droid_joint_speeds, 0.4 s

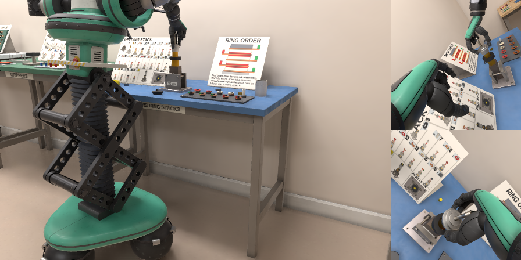R joints 125 42 -116 121 71 -53 65, 472 -47 980, -1 1 -100, 92 40 -1, 47, tips 16 14 124, 24 76 125, 7 76 125, -10 43 56, -22 42 51. L joints -4 93 12 119 138 -40 -52, 455 216 1040, 21 -37 -91, -46 78 -42, 47, tips 15 -4 125, 15 -90 125, 7 -43 74, -10 -40 66, -22 -39 60. Torso joints 241. Base. Camera -790 -1147 1049, 76 58 -30, 61 -79 -1

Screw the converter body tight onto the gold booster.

[-0.02, -0.66, 0.09, -0.30, 0.23, -1.19, 1.92, 0.66, 0.000, 0.000, 0.000, 0.000, 0.000, 0.000, 0.000, 0.000, 0.000, 0.000, 0.000, 0.000, 0.000, 0.000, 0.000, -0.01, 0.02, 0.01, 0.00, 0.02, 0.01, -0.01, 0.50, 0.000, 0.000, 0.000, 0.000, 0.000, 0.000, 0.000, 0.000, 0.000, 0.000, 0.000, 0.000, 0.000, 0.000, 0.000, -0.001, 0.000, 0.000, 0.000]
